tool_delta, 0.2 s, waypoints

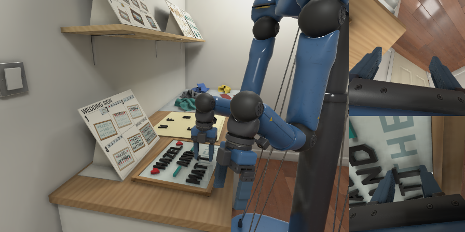R 110 423 853, 0 100 0, 93 0 -36, 49. L 131 355 508, -17 98 -12, 30 -6 -95, 94. Base. Camera 463, -1 28 96, 100 2 0

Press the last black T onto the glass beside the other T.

R501502511500500500490 L500500500 B500500500
